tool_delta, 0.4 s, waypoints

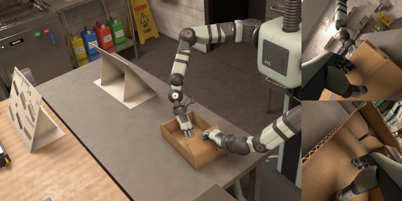R 29 1076 1198, -1 100 -1, 30 -1 -95, 81, tips 12 -11 103, 17 87 105, 3 89 105, -11 90 103. L 124 993 1049, -27 88 39, 50 48 -72, 47, tips 13 -9 105, 17 -66 105, 3 -70 105, -10 -71 102. Base. Camera 1090, -8 58 81, 99 14 0

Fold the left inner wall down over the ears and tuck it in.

R501498511505502501500t500500501i500502499m497505500r500500500 L499506526481501500505t500502500i501493500m500500500r500500500 B500500500
